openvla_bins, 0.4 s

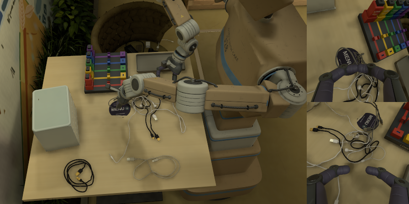R 37 -79 1331, -46 73 51, -56 -68 47, 31, tips 0 -24 130, 0 23 131. L -149 -20 1269, -32 13 94, 22 -95 21, 0, tips 0 5 130, 0 -5 130. Base. Camera 1124, 1 -57 -82

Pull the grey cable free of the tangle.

128 128 128 128 128 128 62 128 128 128 128 128 128 111 156 146 128 128 128 0 128 128 128 128 128 128 128 128 128
